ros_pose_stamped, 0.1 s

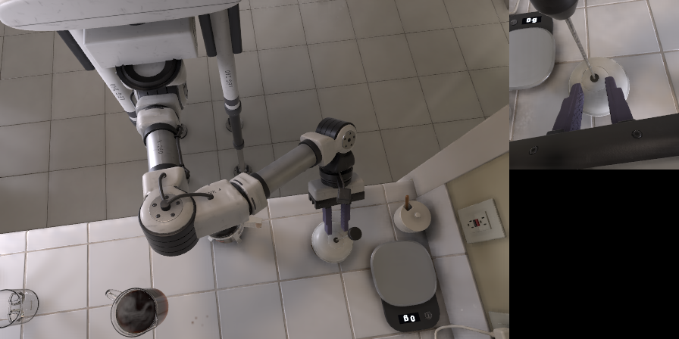R 593 356 102, 73 1 -69, 9 -99 8, 28. Camera 685 155 924, -29 4 -96, 13 99 0
pose: {position: {x: 0.5930, y: 0.3563, z: 0.1016}, orientation: {x: 0.917, y: 0.056, z: 0.396, w: 0.018}}
gripper: {position: 0.0283}

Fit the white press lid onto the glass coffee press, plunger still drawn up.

pose: {position: {x: 0.6172, y: 0.3561, z: 0.0935}, orientation: {x: 0.915, y: 0.056, z: 0.398, w: 0.017}}
gripper: {position: 0.0198}
